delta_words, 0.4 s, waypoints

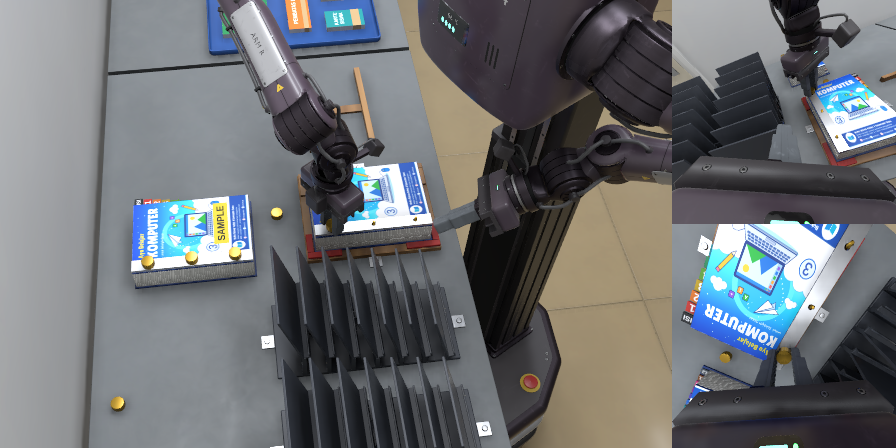R -3 1169 834, 0 100 0, 66 0 -75, 20. L 176 1079 767, -86 51 -9, 11 35 93, 0. Base. Camera 1252, 0 82 58, 100 0 0

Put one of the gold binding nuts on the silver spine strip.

R left 1 down 1 tipaway 0 open 10 L right 0 tipaway 0 B500500500
